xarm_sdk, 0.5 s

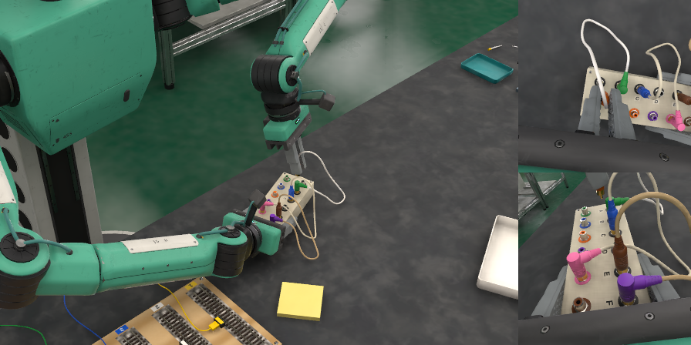R 510 127 20, -26 90 -35, 96 28 0, 70. L 492 217 88, 25 7 -96, 28 -96 0, 9. Camera 1299 -753 1103, -53 56 -63, 73 68 0
right.set_servo_cartesian([509.6, 127.4, 20.1, 179.9, -69.3, 106.2])
right.set_gripper_position(541)
left.set_servo_cartesian([492.3, 217.5, 87.7, 179.9, -15.2, 16.3])
left.set_gripper_position(73)

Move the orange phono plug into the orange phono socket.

right.set_servo_cartesian([508.7, 126.8, 17.0, 180.2, -69.8, 105.9])
right.set_gripper_position(462)
left.set_servo_cartesian([481.1, 163.3, 86.1, 179.9, -15.3, 16.3])
left.set_gripper_position(4)
